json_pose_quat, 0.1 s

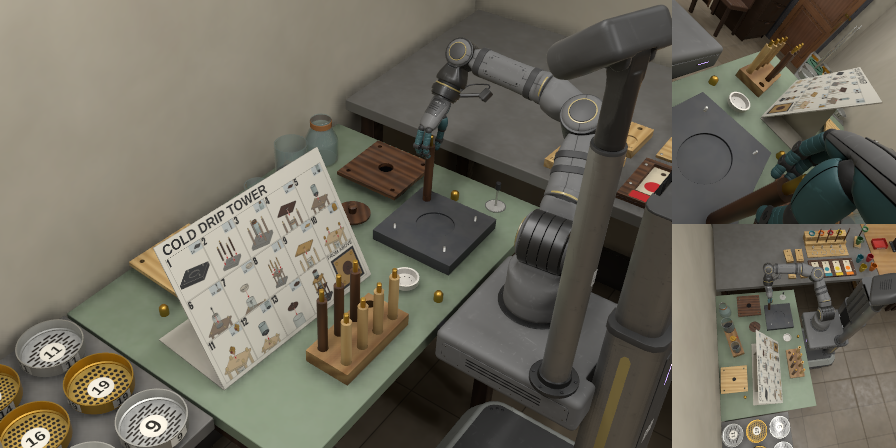R 423 -159 170, 0 0 -100, 11 99 0, 26, tips 13 20 104, 20 58 105, 6 58 105. Base. Camera -386 1197 1237, 48 -61 -63, -79 -62 -1
{"arm": {"position": [0.423, -0.159, 0.170], "rotation": [0.000, -0.057, -0.998, -0.001], "gripper": 0.026, "thumb": [0.013, 0.020, 0.104], "index": [0.020, 0.058, 0.105], "middle": [0.006, 0.058, 0.105]}, "base": [0.000, 0.000, 0.000]}

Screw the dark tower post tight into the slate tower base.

{"arm": {"position": [0.424, -0.158, 0.171], "rotation": [0.002, 0.009, -1.000, 0.001], "index": [0.020, 0.059, 0.105]}}
